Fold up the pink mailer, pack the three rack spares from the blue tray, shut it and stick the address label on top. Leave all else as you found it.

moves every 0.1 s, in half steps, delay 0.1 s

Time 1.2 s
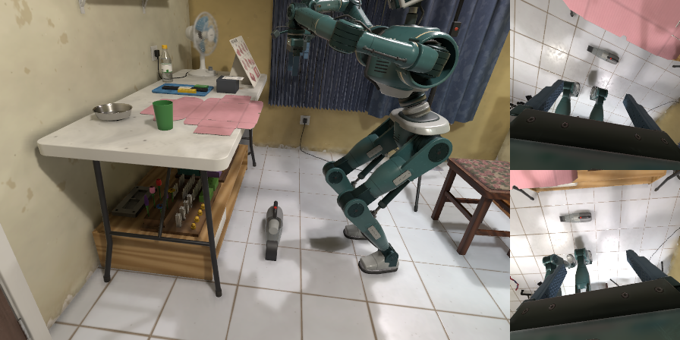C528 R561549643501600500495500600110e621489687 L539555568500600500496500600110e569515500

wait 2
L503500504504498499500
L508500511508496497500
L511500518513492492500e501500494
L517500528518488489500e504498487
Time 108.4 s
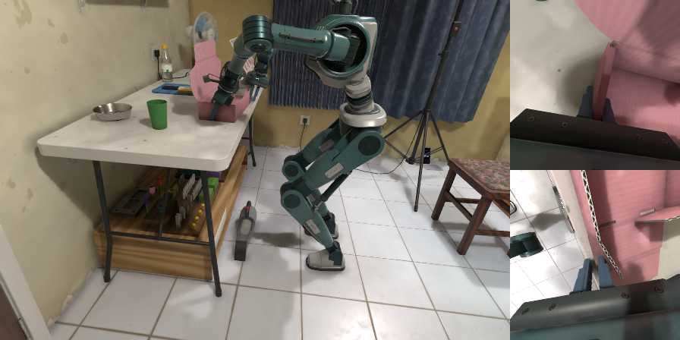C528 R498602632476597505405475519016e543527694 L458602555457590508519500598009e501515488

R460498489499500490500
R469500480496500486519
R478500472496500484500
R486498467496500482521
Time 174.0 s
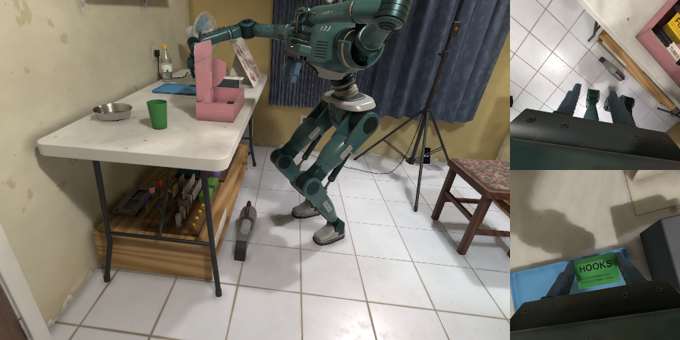C528 R424588699506588546599500487072e490520696 L533558538480598493463500593051e595497488

R500472500
hold
R500500500
hold
R502498498500498500500
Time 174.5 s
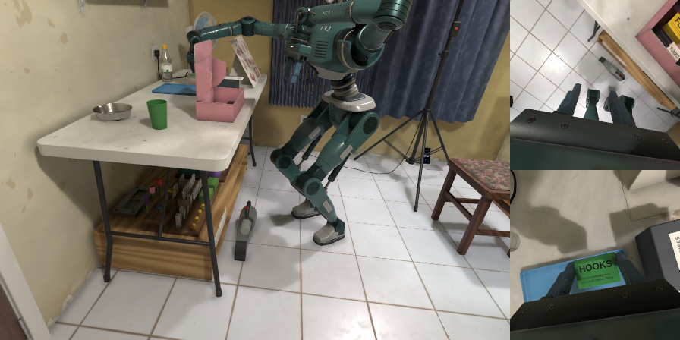C528 R424584699506588547599500487072e491519696 L533558538481598493463500593051e595497488

R512490488498488500500
R526480475498478498500
R546468460495464497500
R558460446493452495500e538468557
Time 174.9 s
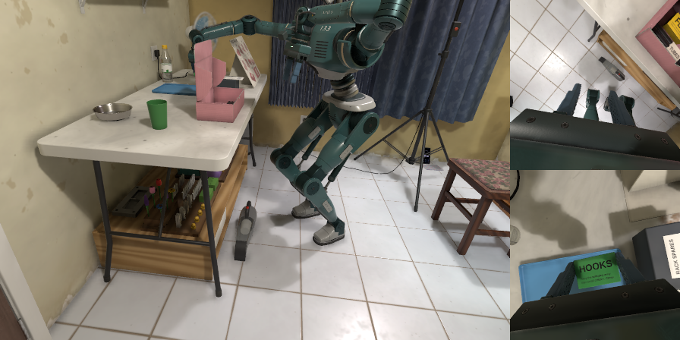C528 R428581695501589546600499499072e495515704 L533558538481598493463500593051e595497488

R567460438493444493500
R572464433493442493500
R572472431493442493500
R574478431493440493500
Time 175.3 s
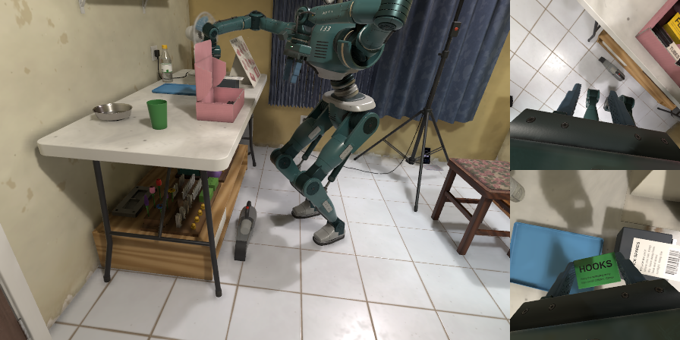C528 R441574683488591540594497535072e501512712 L533558538481598493463500593051e595497488

R575490429492438491500
R575498429492438491500e517498519
R577508426493438493500
R577514426493438493500
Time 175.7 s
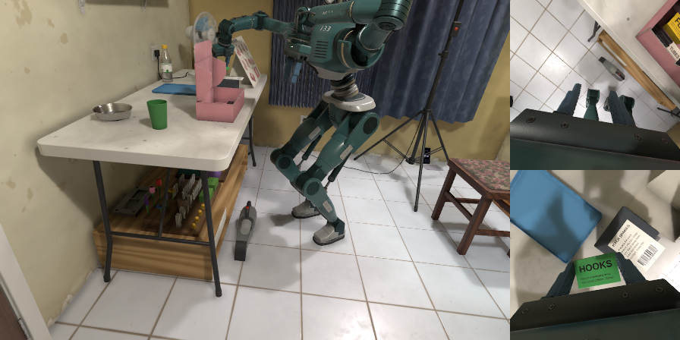C528 R459571666476594525565496576072e507512719 L533558538481598493463500593051e595497488

R579522426493438493500
R576526422493440493500
R563524417493450497500e477492471
R544520412496462501500e461480450
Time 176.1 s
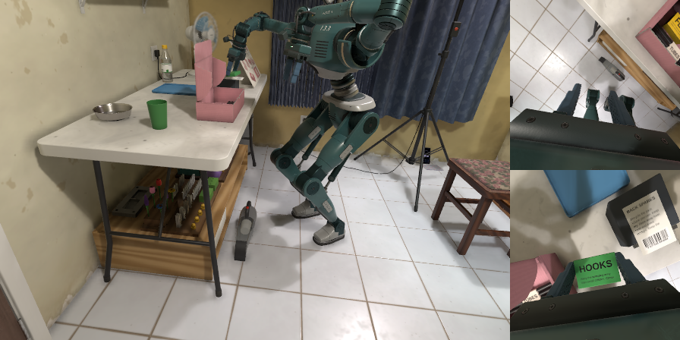C528 R473575652473596511530498595072e507513719 L533558538481598493463500593051e595497488

R520510403499478504500e446474422
R503504398500492510500e441474400
R494502393500498512500e445476388
R492500394500500514500
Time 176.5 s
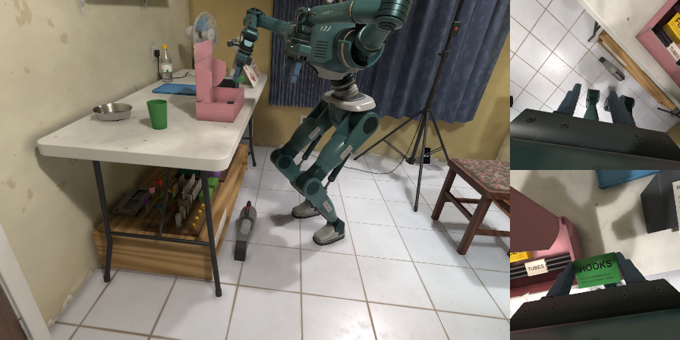C528 R479578632468595505512499599072e496508703 L533558538481598492463500593051e595497488

R493500394500500514500
R489500396500500514500
R479500412500500512500
R463498433500498510500e493500434
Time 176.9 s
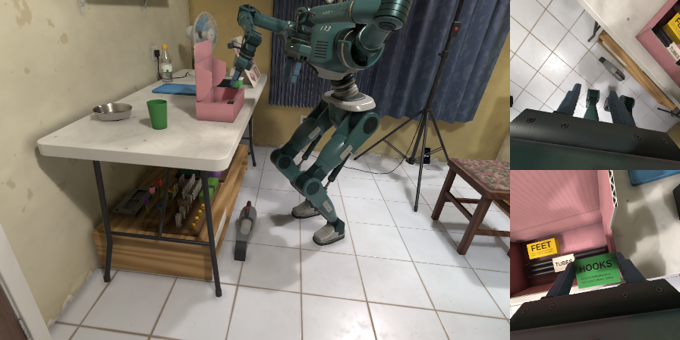C528 R476578607457590506512499599072e487506673 L533558538481598492463500593051e595497488

R437498464499498506500e497502472
R419498491499500504500e500502498
R424500507
R441498510
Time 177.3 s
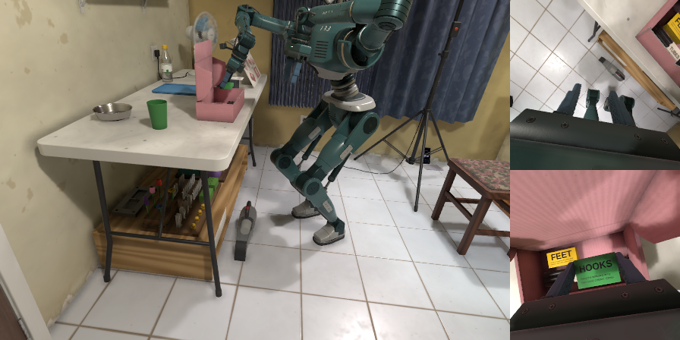C528 R465578601454589506512500599072e487506669 L533558538481598493463500593051e595497488

R469500507
R490500502
hold
hold
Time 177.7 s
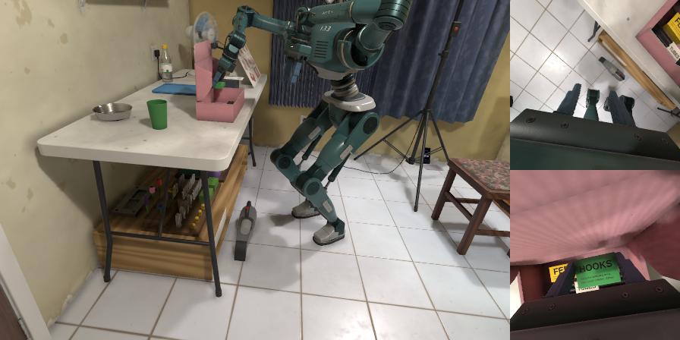C528 R457578602453588505512500599072e486507671 L533558538480598493463500593051e595497488

R500520500
R500546500
R500572500
R500584500e493538481
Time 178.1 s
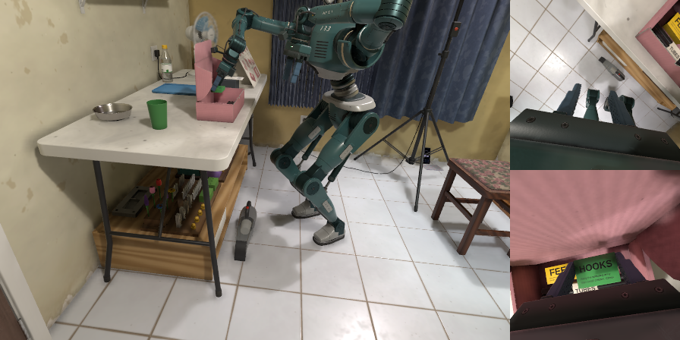C528 R457586602454588506512500599072e485512670 L533558538480598493463500593051e595497488

R500576500
R500558500
R502540502500500500500
R502526502502500500512
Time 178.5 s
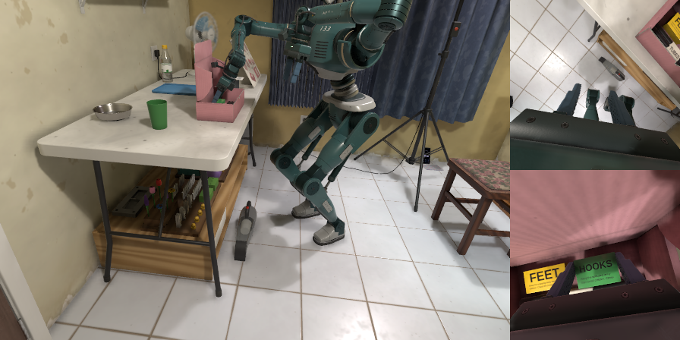C528 R457600602454588505512500599072e484518667 L533558538481598493463500593051e595497488

R500512500
R498504500500500500500
hold
R500498500
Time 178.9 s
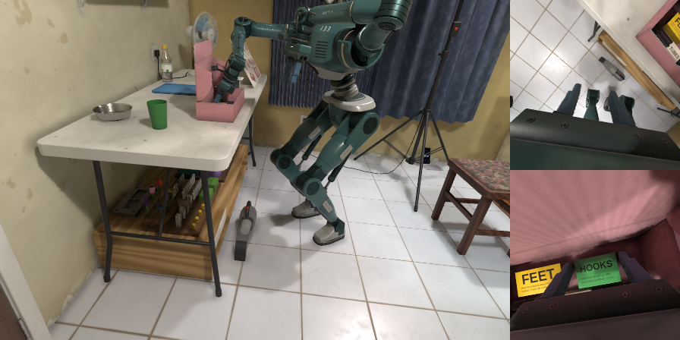C528 R457601602454588506512500599084e484519666 L533558538480598493463500593051e595497488

hold
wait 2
R500486500 L482506503501504504484
R500468500 L459514507499510506500
R500444500 L433524511498516511500
